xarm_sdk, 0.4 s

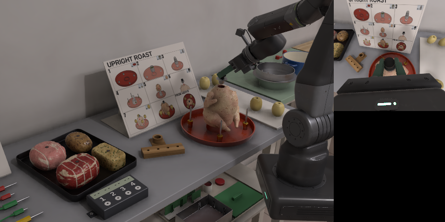R 288 -323 239, 64 -37 -68, -51 -86 0, 29. Camera 485 1054 763, 0 -89 -45, -100 -2 2
arm.set_servo_cartesian([288.0, -323.5, 238.7, -180.0, -47.5, -30.4])
arm.set_gripper_position(222)

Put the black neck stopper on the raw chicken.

arm.set_servo_cartesian([287.8, -323.4, 227.8, -180.0, -47.5, -30.6])
arm.set_gripper_position(173)
